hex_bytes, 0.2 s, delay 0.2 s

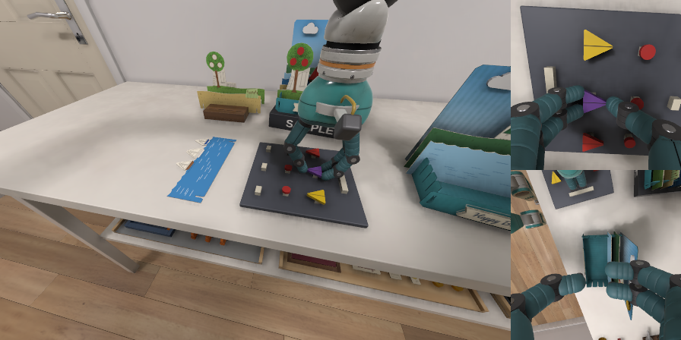R 276 -45 202, 0 100 0, 39 0 92, 19, tips 0 -19 129, 12 17 130, -12 17 131. L 105 203 225, 1 100 -1, -98 1 20, 23, tips 0 20 145, 12 -20 146, -12 -20 147. Base. Head 11 43. Camera 230, 0 68 73, 100 0 0

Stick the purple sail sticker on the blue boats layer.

800800800800800800DA780080080080080080080080080080180078F800800800F0980080080080080E7F7800800800800800800800800
